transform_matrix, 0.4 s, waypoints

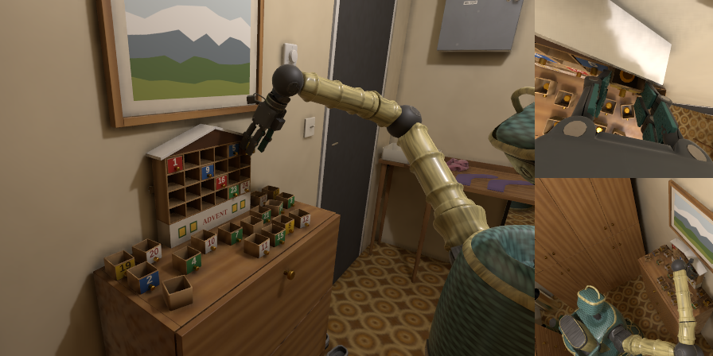R 731 -297 243, 48 -15 -87, -29 -96 0, 49. Camera 368 634 468, 30 -90 -32, -94 -33 3
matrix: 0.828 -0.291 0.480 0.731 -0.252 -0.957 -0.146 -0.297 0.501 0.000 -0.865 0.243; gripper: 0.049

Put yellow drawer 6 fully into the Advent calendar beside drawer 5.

matrix: 0.828 -0.290 0.481 0.731 -0.251 -0.957 -0.144 -0.298 0.502 -0.002 -0.865 0.243; gripper: 0.061
